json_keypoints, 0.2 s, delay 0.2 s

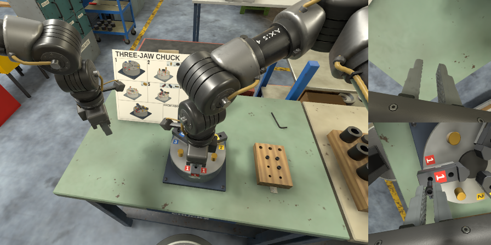R 366 -38 168, 0 0 -100, 99 -14 0, 12. L 479 250 172, 0 0 -100, -90 -44 0, 22. Base. Camera 126 0 647, 62 0 -78, -1 -100 0
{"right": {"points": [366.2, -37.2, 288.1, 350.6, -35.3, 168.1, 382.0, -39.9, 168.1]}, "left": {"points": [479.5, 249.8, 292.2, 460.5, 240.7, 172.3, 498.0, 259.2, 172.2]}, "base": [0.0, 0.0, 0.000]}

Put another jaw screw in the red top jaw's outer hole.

{"right": {"points": [366.7, -38.5, 284.3, 357.0, -37.5, 164.3, 376.8, -40.4, 164.3]}, "left": {"points": [479.5, 249.6, 292.3, 460.5, 240.5, 172.3, 498.0, 259.0, 172.3]}}
